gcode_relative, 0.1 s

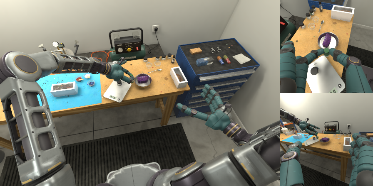R 469 -441 1171, 91 40 -9, 39 -91 -13, 202, tips 0 -119 232, 37 116 235, 0 116 235, -37 116 235. L 840 -98 1052, 26 -67 -70, -94 -33 -3, 16, tips 0 25 232, 37 -139 226, 0 -19 234, -37 -124 232. Camera 45 -16 1936, 57 -11 -82, -20 -98 0

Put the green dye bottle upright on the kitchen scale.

T1 G91 G1 X0.1 Y0.1 Z0.0
T2 G91 G1 X1.4 Y18.2 Z-5.5 A0.0 B0.0 C0.0 S1.2
